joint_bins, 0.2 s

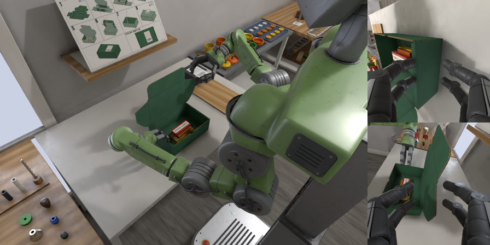R joints 23 2 83 19 119 -138 41, 559 -163 1048, 14 88 -45, 96 -1 28, 49, tips 18 -32 146, 18 32 146, -18 33 146, -18 -33 146. L joints 18 -20 76 42 94 -135 -47, 474 147 870, 2 -69 -73, -1 73 -69, 44, tips 18 30 146, 18 -30 146, -18 -30 147, -18 30 147. Torso joints 687. Base. Camera -51 551 1703, 48 -50 -72, -70 -71 3

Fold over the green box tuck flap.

123 152 104 120 141 136 109 99 128 128 128 128 128 128 128 128 128 128 128 128 128 128 128 128 128 128 128 60 128 128 128 128 128 128 128 128 128 128 128 128 128 128 128 128
